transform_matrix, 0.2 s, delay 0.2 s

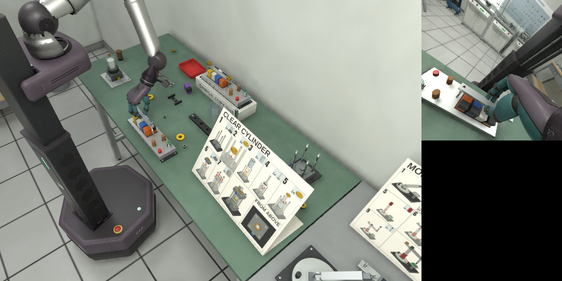R 214 -219 105, -4 -1 -100, -97 24 4, 11, tips 15 31 124, 23 56 126, 6 56 125, -10 43 56, -22 42 51. Base. Camera -353 -1029 1009, 52 40 -75, 61 -79 0
matrix: -0.242 -0.969 -0.043 0.214 -0.970 0.243 -0.011 -0.219 0.021 0.039 -0.999 0.105; gripper: 0.011; thumb: 0.015 0.031 0.124; index: 0.023 0.056 0.126; middle: 0.006 0.056 0.125; ring: -0.010 0.043 0.056; little: -0.022 0.042 0.051
base: 0.000 0.000 0.000

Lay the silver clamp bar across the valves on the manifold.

matrix: -0.237 -0.970 -0.046 0.214 -0.971 0.238 -0.013 -0.219 0.024 0.041 -0.999 0.099; gripper: 0.000; thumb: 0.018 0.050 0.118; index: 0.022 0.046 0.122; middle: 0.006 0.049 0.121; little: -0.022 0.041 0.051
